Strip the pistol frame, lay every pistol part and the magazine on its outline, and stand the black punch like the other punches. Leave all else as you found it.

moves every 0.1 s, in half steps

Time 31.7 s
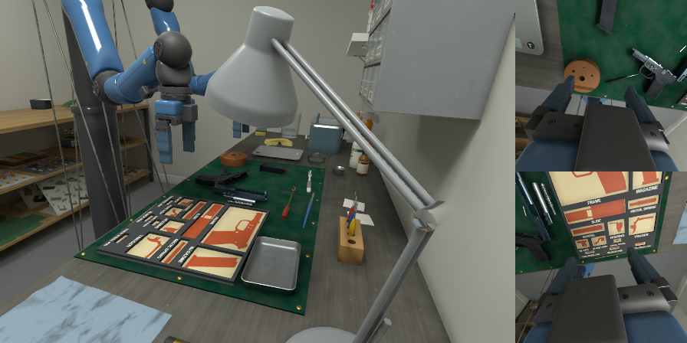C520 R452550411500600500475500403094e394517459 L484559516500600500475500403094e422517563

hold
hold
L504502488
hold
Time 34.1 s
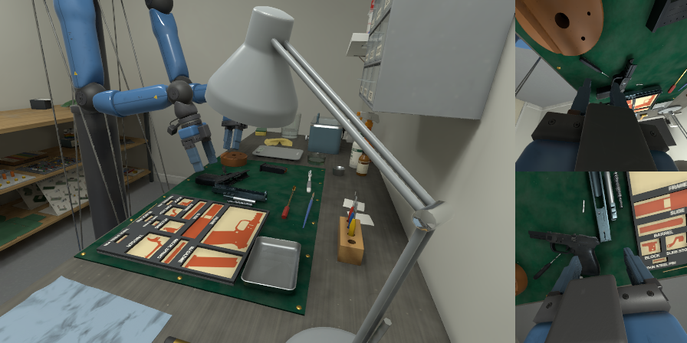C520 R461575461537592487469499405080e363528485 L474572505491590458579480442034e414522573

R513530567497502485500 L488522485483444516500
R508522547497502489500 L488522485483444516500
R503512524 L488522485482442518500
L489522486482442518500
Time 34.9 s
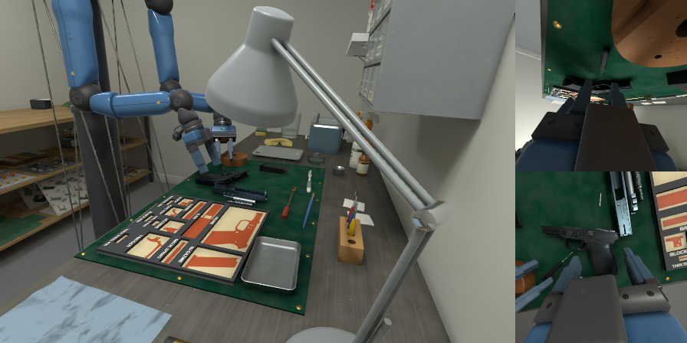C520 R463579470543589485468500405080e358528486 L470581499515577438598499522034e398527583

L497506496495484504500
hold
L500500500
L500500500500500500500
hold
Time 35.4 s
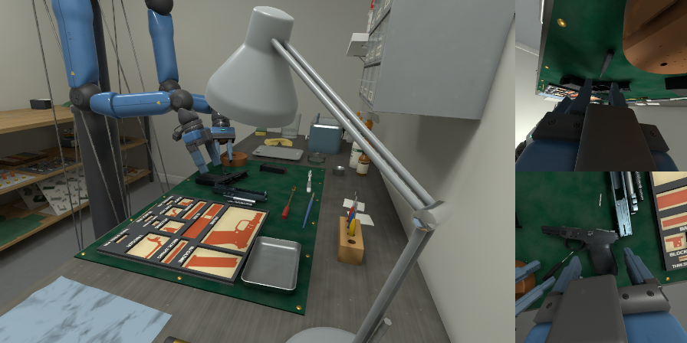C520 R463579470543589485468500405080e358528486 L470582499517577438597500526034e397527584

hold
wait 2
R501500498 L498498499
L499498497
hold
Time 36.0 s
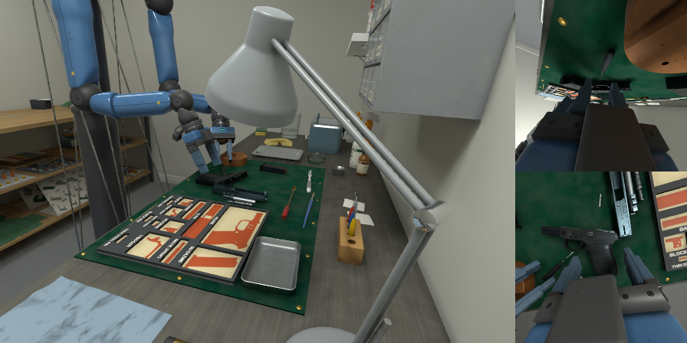C520 R463579469543589485468500405080e358528486 L470582499517577438597500526034e397527583

hold
hold
R500514500500498500500 L502510501500502500500
R500530500 L502524501500506500500
R500540500 L502530501
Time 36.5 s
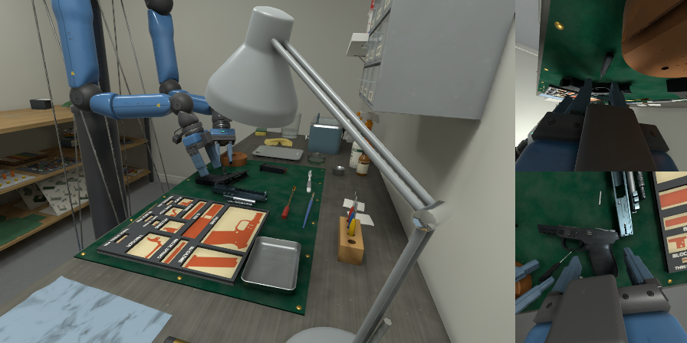C520 R463582469543589486469500405080e358528486 L470584499515577438597500524034e398527583

R500544500 L502532501
R500536500 L500526500
R500524500 L500518500
L499510502
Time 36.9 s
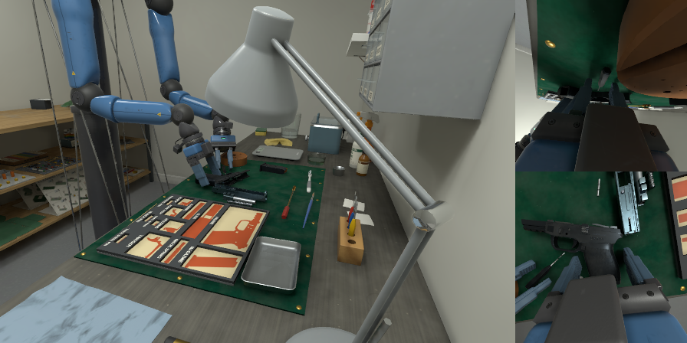C520 R463590469543589486469500405080e359528486 L470590499515577438597500524034e399527582

hold
hold
R500500500500500500460 L500498500500500500466
R500500500500500500460
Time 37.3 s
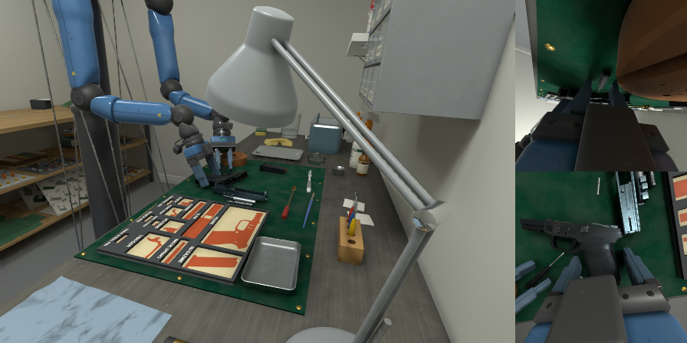C520 R463590469543589486469500405080e359528486 L470590499515577438597500524034e399527582

R500500500500500500460
hold
L500500500
R499500502500500500460
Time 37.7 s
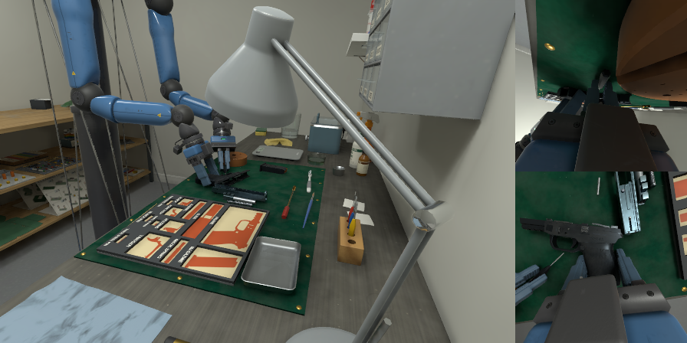C520 R463590469543589486469500405056e359528486 L470590499515577438597500524013e399527582

R500500500500500500490
R500500500500500500490
R500500500500500500490
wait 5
L498482504
L497464510
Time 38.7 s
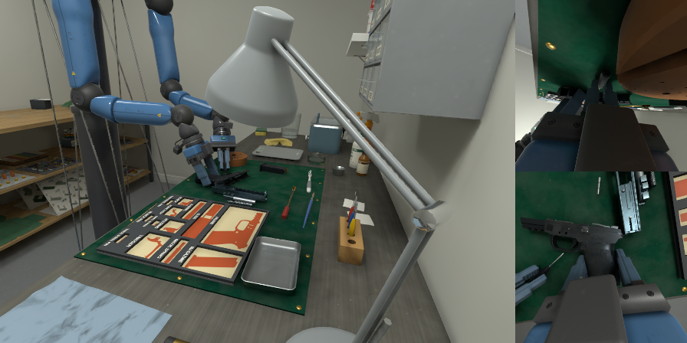C520 R463590469543589486469500405055e359528486 L470589499515577438597500524013e398527582

L498458513499504497500
L499458511501512494500
L502458510504528484500
L504460509505542473500
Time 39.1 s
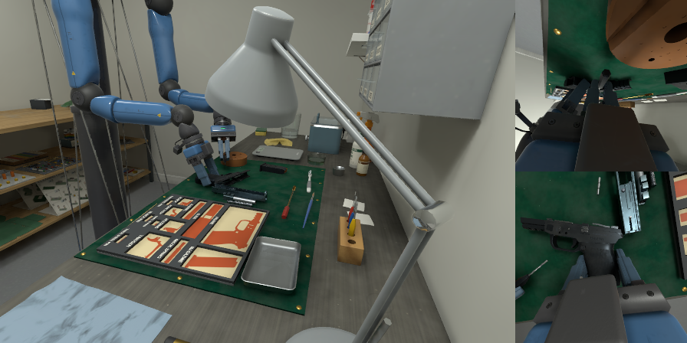C520 R463590469543589486469500405055e359528486 L470580502513577437599493513013e397527584

L509462509505550469500
L511464510503552468500
L511464510502552470500
L510468512503552468500
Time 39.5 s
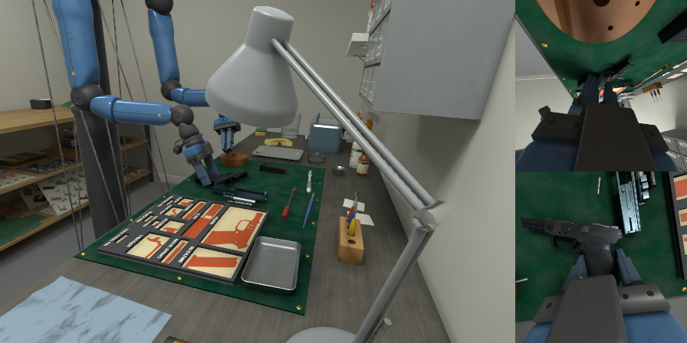C520 R463590469543589486469500405055e359528486 L472571504507576435592470474013e399527583

L512470513501552467500
L512472513499552466500
L512476515499552468500
R500496500 L512478515497552467500
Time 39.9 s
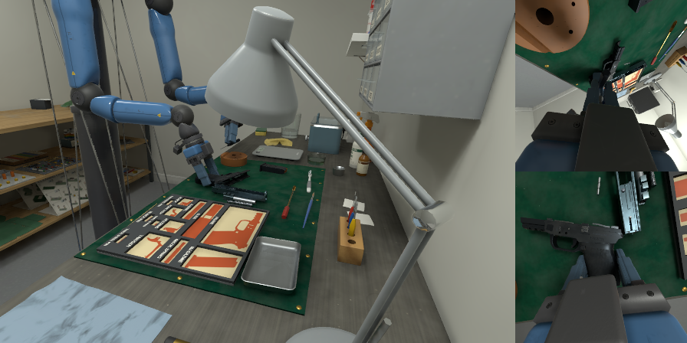C520 R463590469543589486469500405055e359528486 L475565507500575434564449442013e403526582

R500482500 L513478514495552466500
R500466500 L512480515495550466500
R500456500 L514482516495550466500
R499450502 L513484518495550466500
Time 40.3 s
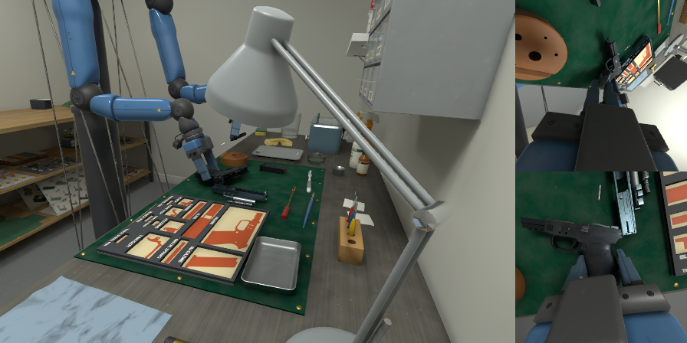C520 R463584469543589486469500405055e358528486 L478561511493573432522435427013e408525581

R502456514 L511486517493550465500
R506468532 L512486515491550464500
R515482559 L514488516491550464500
R520496584 L516490517489550465500
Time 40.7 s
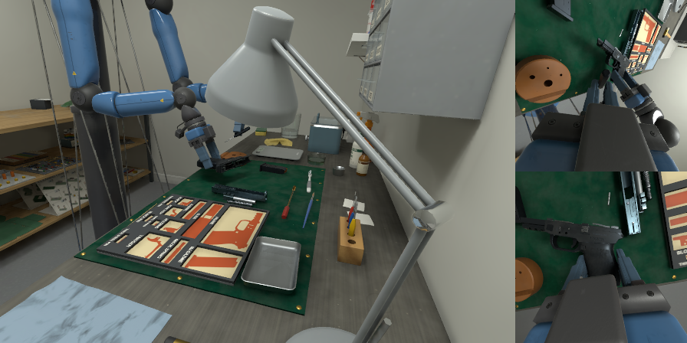C520 R464577477543589486469500405055e360528486 L481558514487572432475431432013e414524581

R521504596500498500500 L514492516488550467500
R521502599 L514492516487550464500
R520502598 L512494515487548464500
R520502598 L511494517486548466500
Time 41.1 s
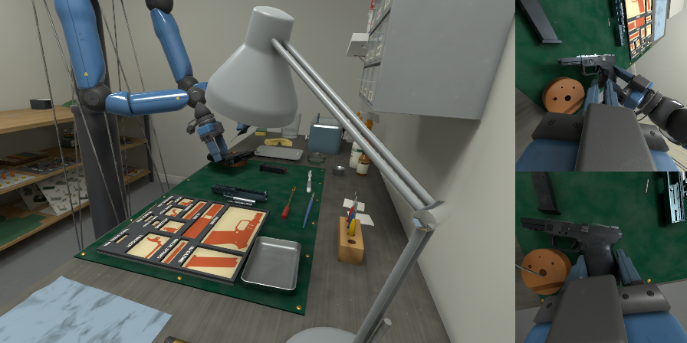C520 R469578498543589485469499405055e367527487 L484556518479570431435438456013e419522581

R520502598503498499500 L511494517484548465500
R520502593 L512494515482548464500
R515502573 L511496514482548464500
R510500550500498500500 L512496513481546463500
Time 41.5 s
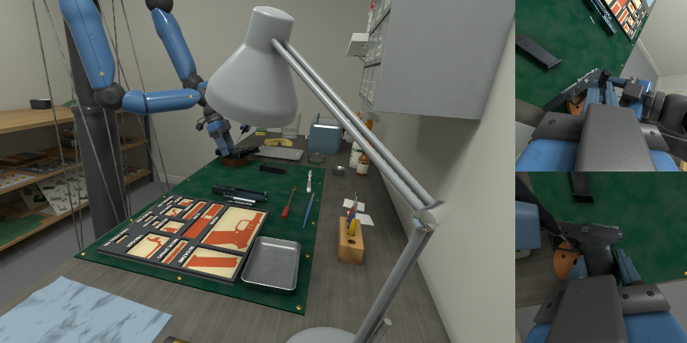C520 R473579518543589486470500405055e375526492 L487555522472567431411456492013e425519581

R505500525 L510498512480546465500
L510496512480546465500
L508498511480546465500
L506498510479542467500
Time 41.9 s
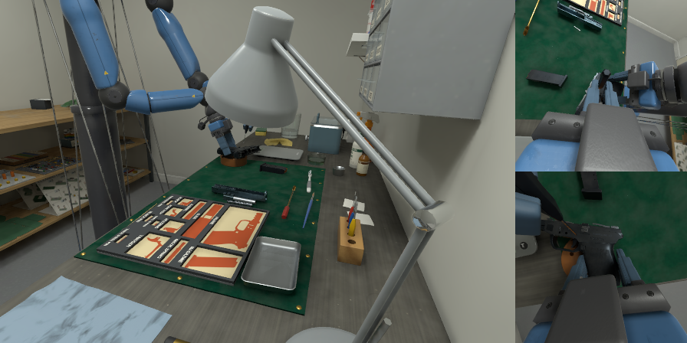C520 R474579521543589487471500404055e377526494 L489555524466565432406483531013e431517581

L504498509481534472500
L504498506486524479500
L501500503494514490500
hold
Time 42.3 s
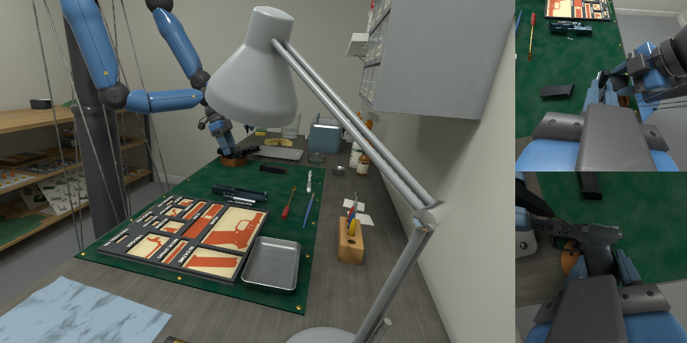C520 R474579521543589487471500404055e377526494 L490555526462563432413501549013e433515581

hold
hold
L500498500
hold
hold
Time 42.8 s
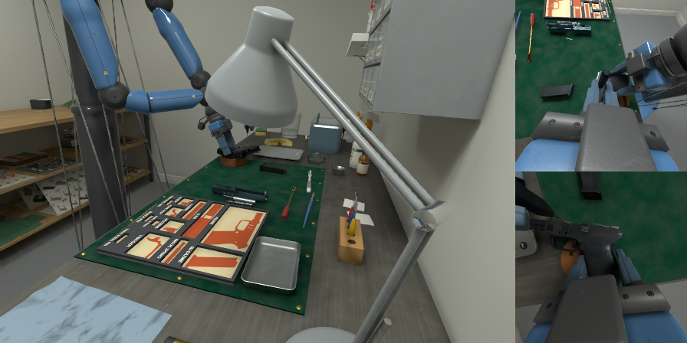C520 R474579521543589487471500404055e377526494 L490555526462563432413501549013e434515581

hold
R500504500501500498500 L498508499
R500508500 L498516499
R501510498 L498518499
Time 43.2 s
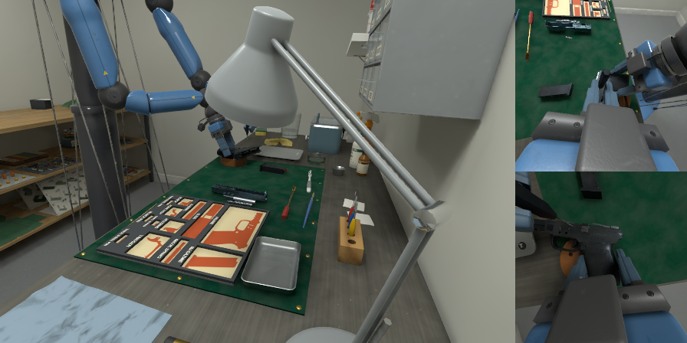C520 R474581521543589487471500404055e377526493 L490557525462563432413501550013e434515581

R501510498 L500518500
R500506500 L500518500
L500516500
hold
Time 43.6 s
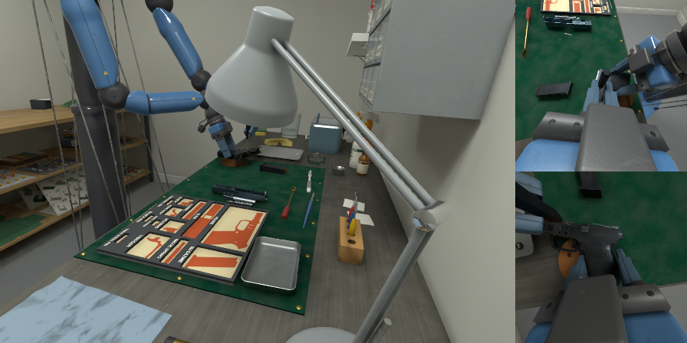C520 R474582521543589487471500404055e377526494 L490561525462563432413501549013e434515581

hold
hold
L497500501
hold
L500500500
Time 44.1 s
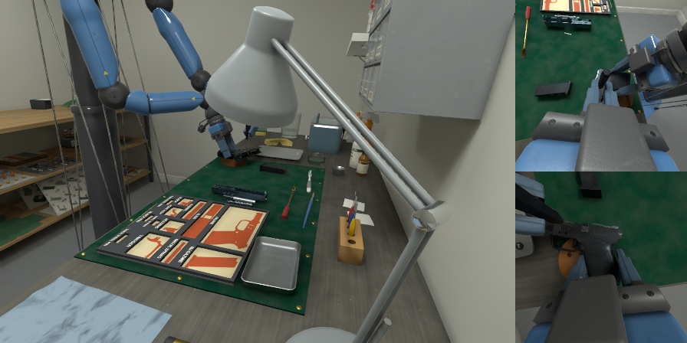C520 R474582521543589487471500404055e377526494 L489561525462563432413501549013e434515581

hold
hold
L504500506
L509500513
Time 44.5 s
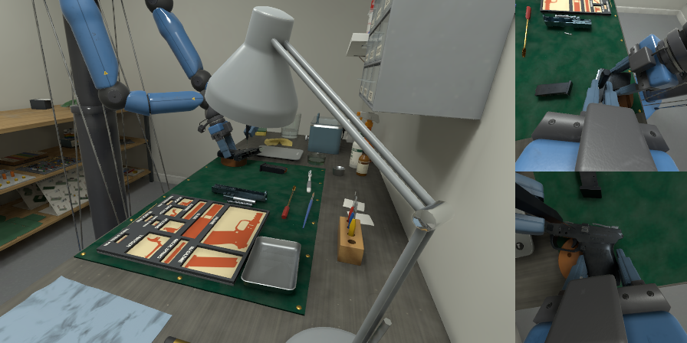C520 R474582521543589487471500404055e377526494 L490561526462563432413501549013e434515581

L509502513
L506506510
L504506505
L502504501
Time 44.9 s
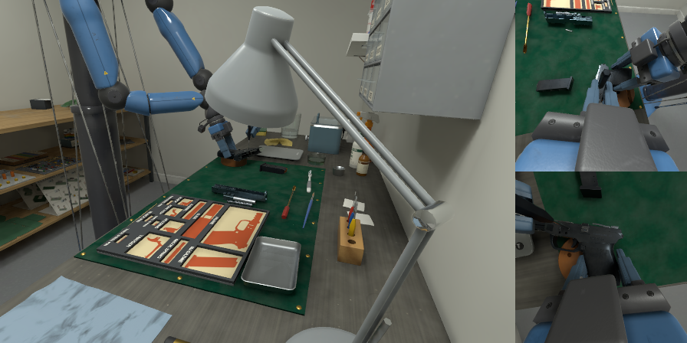C520 R474582521543589487471500404055e377526493 L492562528462563432413501549013e436514582

L498504499
L498502499
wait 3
L497502501
L496502500
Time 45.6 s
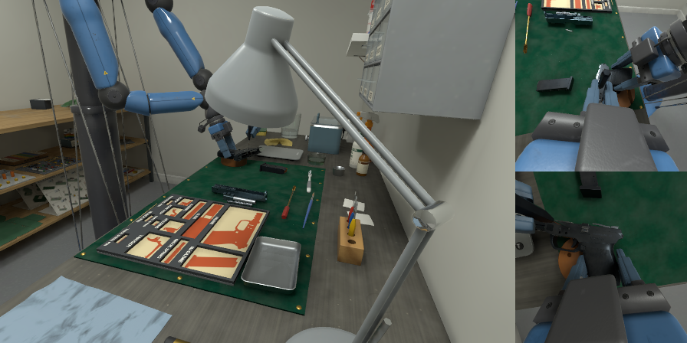C520 R474582521543589487471500404055e377526494 L492562528462563432413501549013e436514582

hold
R500500500502500501500 L496502500499500502500
hold
L500500500
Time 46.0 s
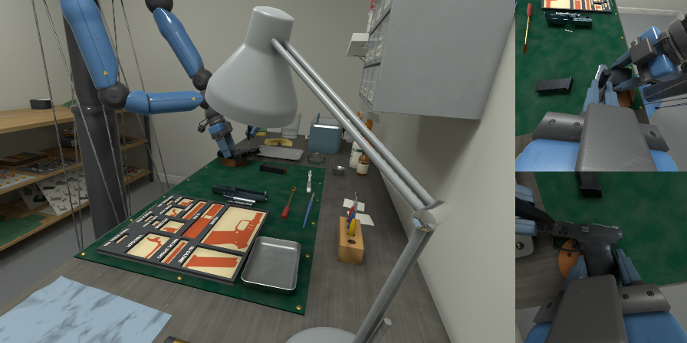C520 R474582521543589487471500404055e377526493 L491563528462563432413501549013e435514582

hold
hold
L500502500
L500506500501500498500
L500512500503500499500
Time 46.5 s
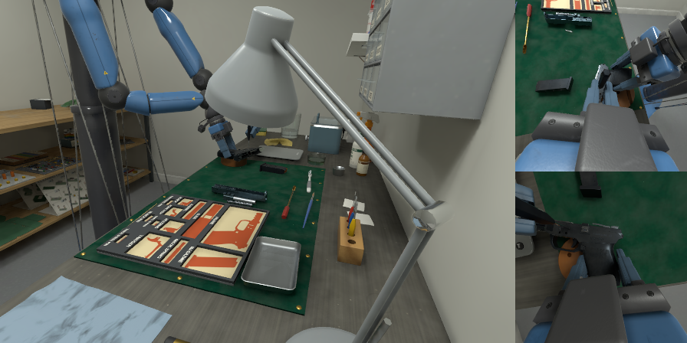C520 R474582521543589487471500404055e377526494 L491563528462562432413501549013e436514582

L499516497
L499520497
L501522498504500497500
L500518500
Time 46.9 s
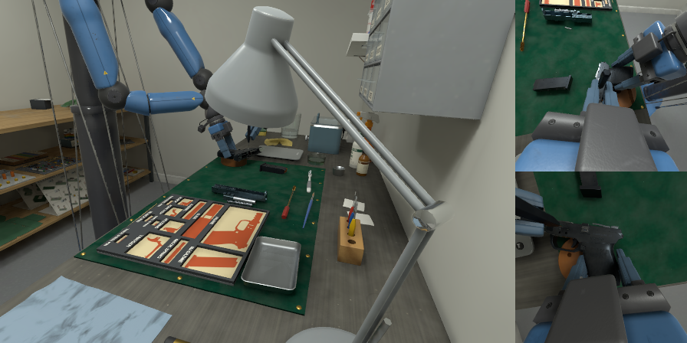C520 R474582521543589487471500404055e377526493 L491566528462563432413501549013e436514581

L499510502
L498508504
L499510502
R500500500500500500500 L499512502502500501500
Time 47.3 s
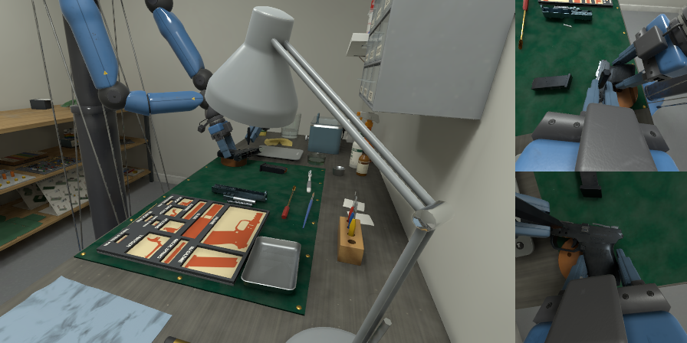C520 R474582521543589487471500404055e377526493 L491568528463563432413502549013e436514582

L499512502
L499512502
L499512502
L500508500
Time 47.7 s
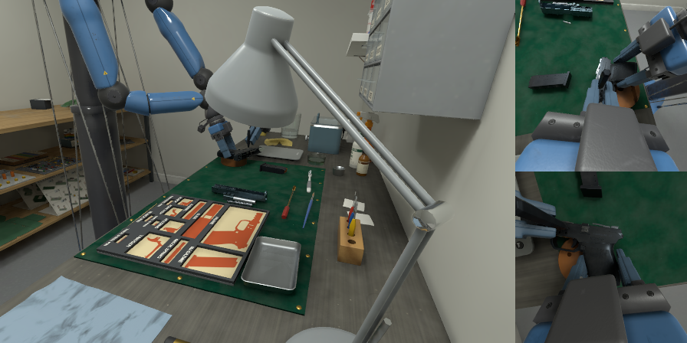C520 R474582521543589487472500404055e377526493 L491570528463564432413501549013e437513581

hold
hold
hold
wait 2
L500486500
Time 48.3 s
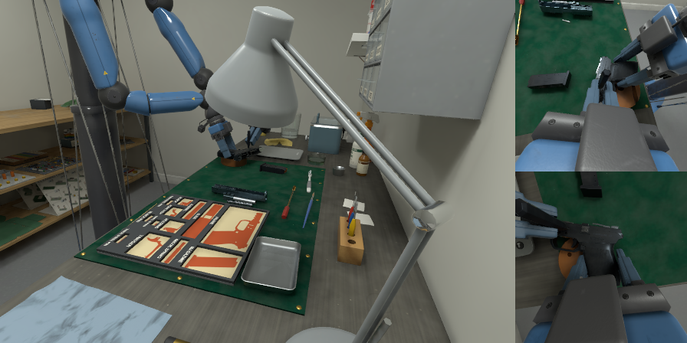C520 R474582521543589487471500404055e377526493 L491570528463564433413501549013e437513581

L500470500
L498462499
L497462496
L490466488
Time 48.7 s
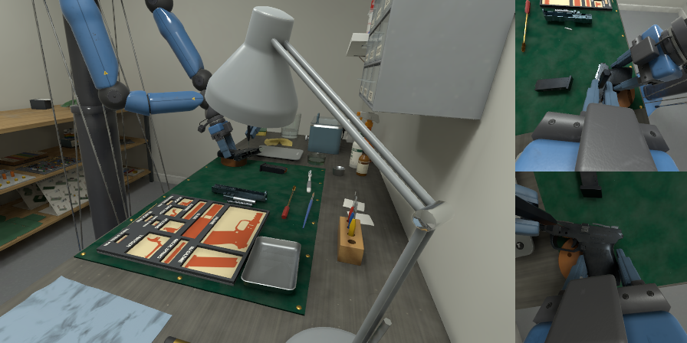C520 R474582521543589487471500404055e377526493 L491562528463564433413501549013e435514581

L479472480
L466484469
L459494461
L457498460
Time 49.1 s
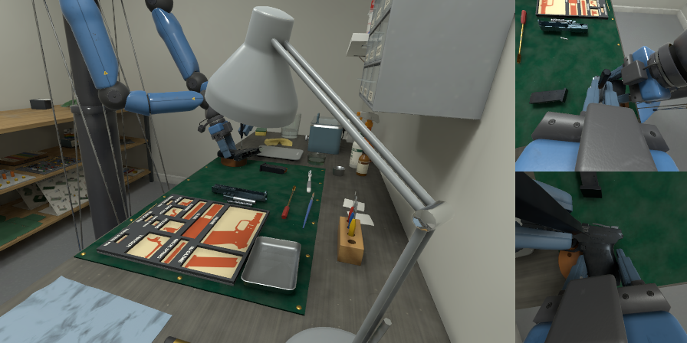C520 R474582521543589487471500404055e377526493 L483559521463564433413501549013e429518580

L461500467
L475506478
L489510490
L497506496
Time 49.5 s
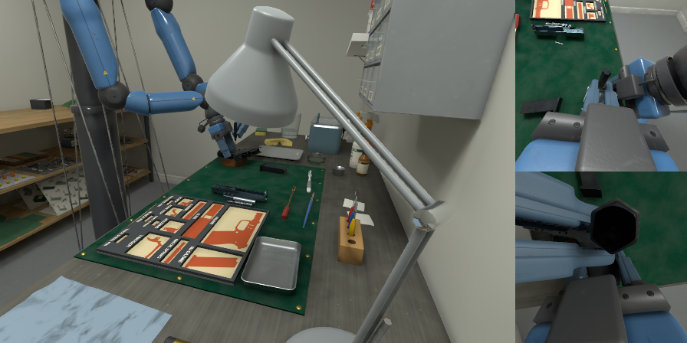C520 R474582521543589487471500404055e377526493 L479561516462564433413501549013e424519579

hold
hold
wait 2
L499504502
L499508502
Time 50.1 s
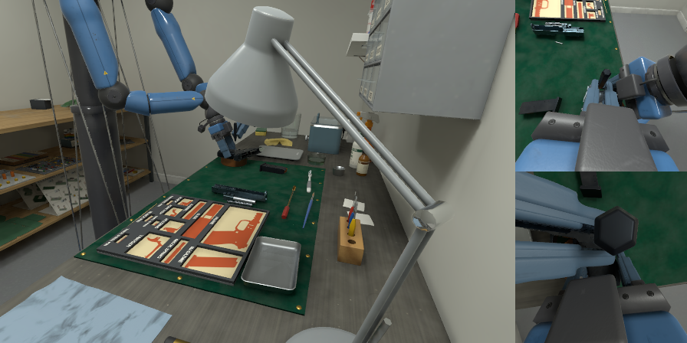C520 R474582521543589487471500404055e377526493 L479562516462564433413501550013e424520579

L497510501
L500508500
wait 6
L501502498
hold
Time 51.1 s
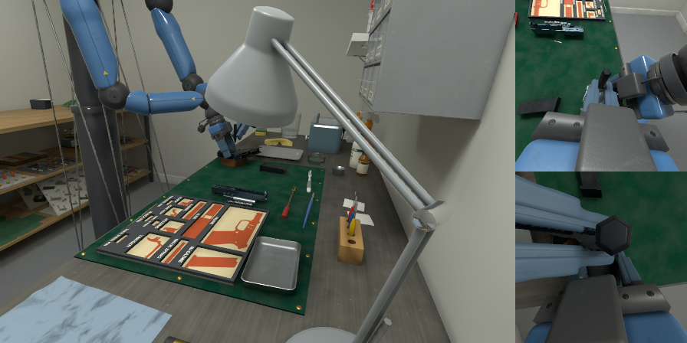C520 R474582521543589487471500404055e377526493 L478562516462564433413501550013e424519579

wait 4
L502502496
hold
hold
L503500499
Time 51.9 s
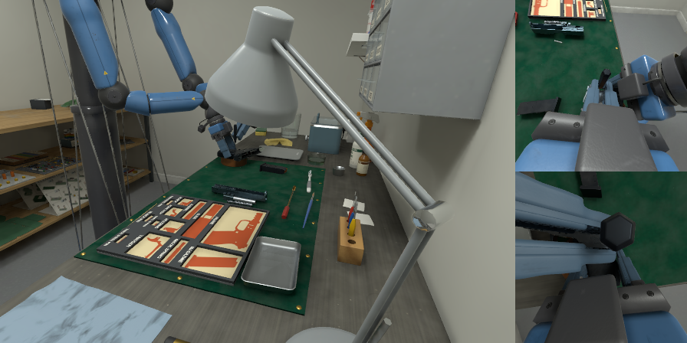C520 R474582521543589487471500404055e377526493 L479563516462564433413501550013e425519579

hold
hold
hold
L502502501
L502506501
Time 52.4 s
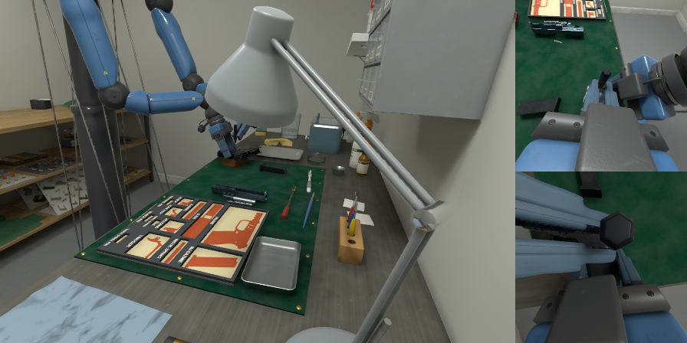C520 R474582521543589487471500404055e377526493 L479563516462564433413500550013e425519579

L502510501498498499500
L500516500500498500500
L500518500500500500500
L500518500
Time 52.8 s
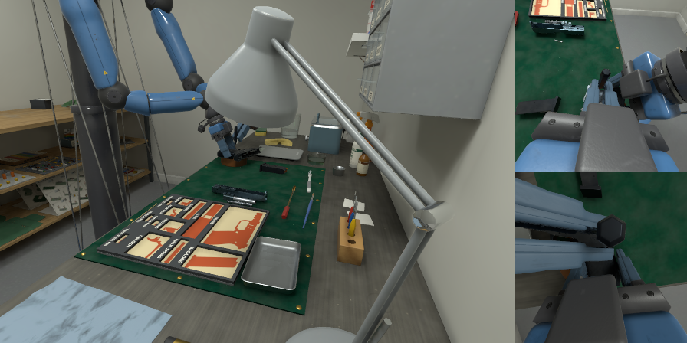C520 R474582521543589487471500404055e377526493 L479565516462562432413501549013e425519579

L499512502
L499510502500500500500
L498510504
L499510502
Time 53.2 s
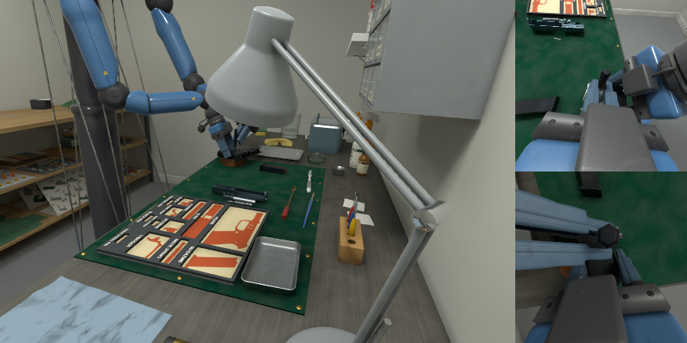C520 R474582521543589487471500404055e377526493 L479567517462562432413501549013e426519579

L499512502
L499512502502500501500
L500512500
L500512500
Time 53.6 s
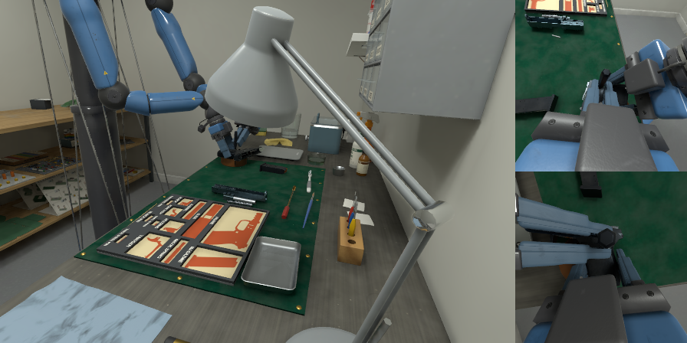C520 R474582521543589487471500404055e377526493 L479570517462562432413500549013e426519579

L500508500
hold
hold
hold
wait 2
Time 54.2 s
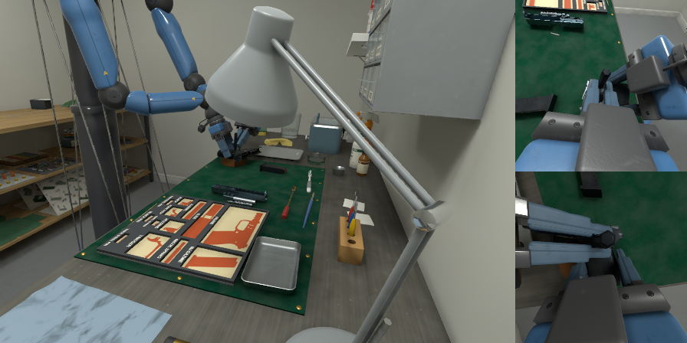C520 R474582521543589487471500404055e377526493 L479571517462562432413500549013e426519579

L498480499
L498458499
L498446499
R500496500 L499440497
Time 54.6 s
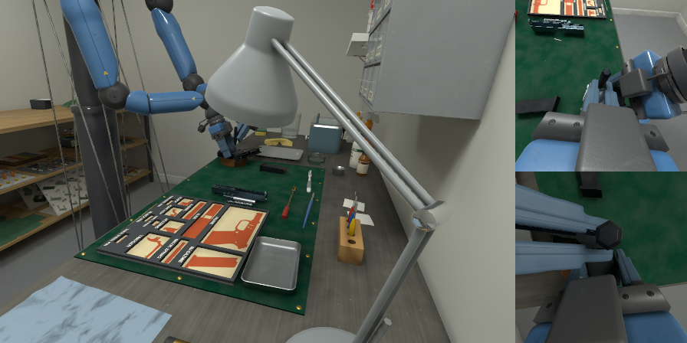C520 R474582521543589487471500404055e377526493 L479563517462563432413500549013e425519579

R500484496500498500500 L499448493504492506500
R498472486501494498500 L498462490510484516500
R491480457500482500500 L494480486516474526500
R483492428500470500500 L489494481521464533500
